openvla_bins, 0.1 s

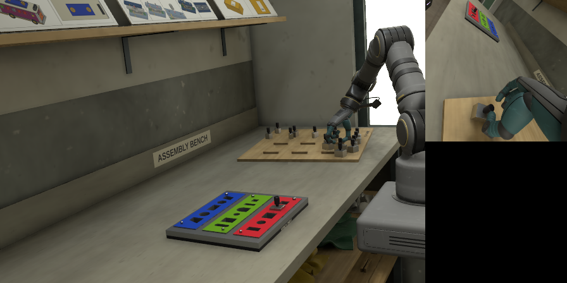R 400 8 1594, 7 98 20, -94 13 -30, 13, tips 14 21 90, 14 57 91, 5 37 62. Base. Camera 433, -10 -97 -21

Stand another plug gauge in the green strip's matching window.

128 129 128 128 128 128 43 128 128 128 128 128 128 128 128 128 128 128 128
